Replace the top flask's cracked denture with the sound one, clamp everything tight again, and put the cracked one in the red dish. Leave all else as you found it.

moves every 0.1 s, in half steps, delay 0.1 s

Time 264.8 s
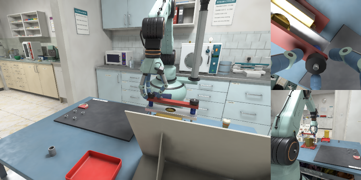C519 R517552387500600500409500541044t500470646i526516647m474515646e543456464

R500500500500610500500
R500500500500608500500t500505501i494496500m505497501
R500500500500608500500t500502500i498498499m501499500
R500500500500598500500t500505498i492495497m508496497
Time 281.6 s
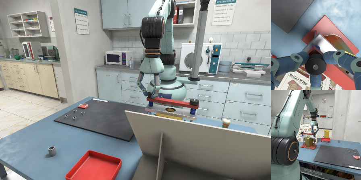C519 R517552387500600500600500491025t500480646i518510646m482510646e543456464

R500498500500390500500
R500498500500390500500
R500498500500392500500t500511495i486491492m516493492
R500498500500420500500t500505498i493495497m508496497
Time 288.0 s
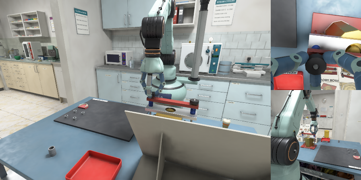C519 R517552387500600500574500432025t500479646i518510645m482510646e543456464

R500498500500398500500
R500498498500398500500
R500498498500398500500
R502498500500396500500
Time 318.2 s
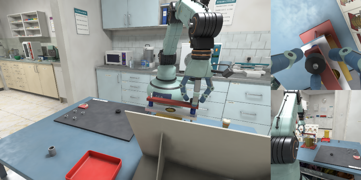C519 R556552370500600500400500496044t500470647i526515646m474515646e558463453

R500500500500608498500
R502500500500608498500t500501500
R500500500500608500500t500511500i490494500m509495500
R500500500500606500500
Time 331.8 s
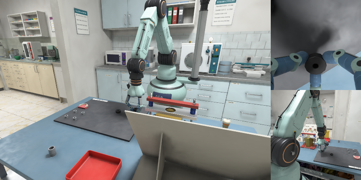C519 R502593430500600500600500499025t500479646i518509645m482510645e530457469

R500528500
R500514500
Rt500507497i493495497m508495497
R500502500500498500500t500503499i497498499m503498499
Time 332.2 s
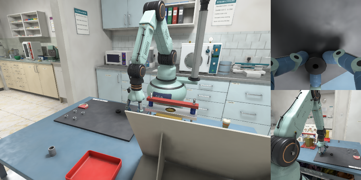C519 R502598430499600500600501500025t500479646i518510645m481510646e528460466

Rt500499500i501500500m499500500
Rt500497500i503501500m497501500
Rt500495500i504502500m496502500
Rt500492500i507504500m493504500
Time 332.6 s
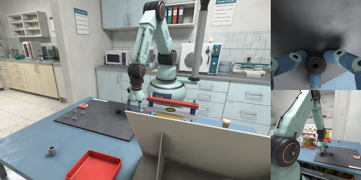C519 R502599430499600500600501501029t500477646i519510646m480511646e528460466

Rt500492501i507505501m493505501
Rt500493500i507505501m493505501
R500492500t500495500i506504501m495504501
R500472500500504500500t500498500i504503501
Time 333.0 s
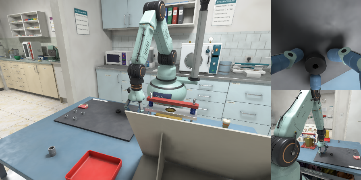C519 R502599430499600500600501501043t500469646i525514646m474514646e528460466

R502450498500512500500t500498500
R506440494500524500500t500499500
R508442490500532500500
R509442484500536498500
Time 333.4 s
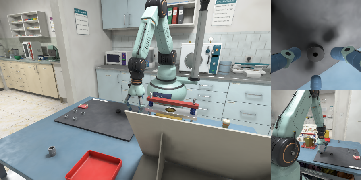C519 R503589429499600500600501491051t500466646i529517647m471517647e532455471

R511444480500538498500
R515446477500536500500
R517446475500536500500
R517448475500536498500
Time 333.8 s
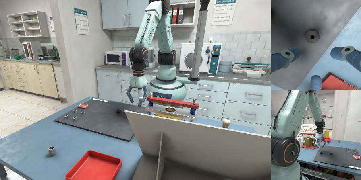C519 R505577425499600500593501464051t500466646i529517647m471517647e537449476

R517450473500536498500
R517450471500536500500
R519452469500536500500
R519452467500538498500
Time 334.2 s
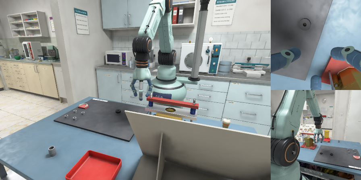C519 R509565419499600500580501439051t500466646i529517647m471517647e541446479

R521454465500538498500
R521456465500536500500
R524458463500536500500
R524460461500536498500
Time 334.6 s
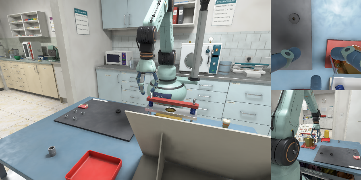C519 R515554411499600500556501417051t500466646i529517647m471517647e545445479

R524462461500536498500
R526464459500536500500
R528468457500536500500
R528470455498536498500
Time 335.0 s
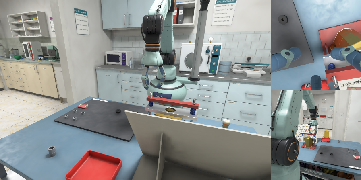C519 R520546403499600501534501406051t500466646i529517647m471517647e547446477

R528472453498536498500
R528478451500536500500
R530482449500538500500
R532490449500538500500
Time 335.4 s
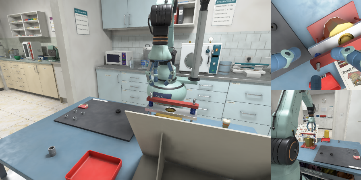C519 R527540391500600501503501400051t500466646i529517647m471517647e549450470

R532498449500536500500
R530510449498536498500
R528522455498536498500
R519536467500534500500
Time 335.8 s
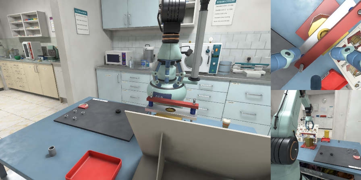C519 R533540381500600501478501402051t500466646i529517647m471517647e550454464

R513536481500528500500
R506520490498514500500
hold
R500500502
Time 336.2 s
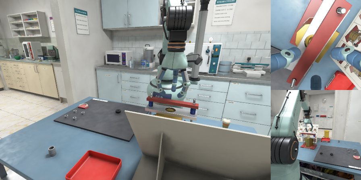C519 R536546376500600501459501409051t500466646i529517647m471517647e551459459

hold
R498508500
R498530500
R498546500
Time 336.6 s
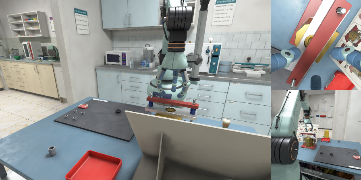C519 R536547377500600500460500409051t500466646i529517647m471517647e551459459

R500544500
R500534500
R500516500
hold
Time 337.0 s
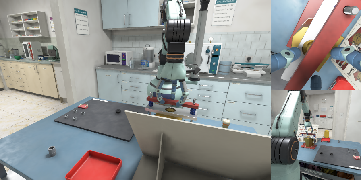C519 R536556377500600501460501409051t500466646i529517647m471517647e550461457

hold
Rt500509500i492495500m508495500
Rt500511500i490494500m510494500
Rt500511500i490494500m510494500
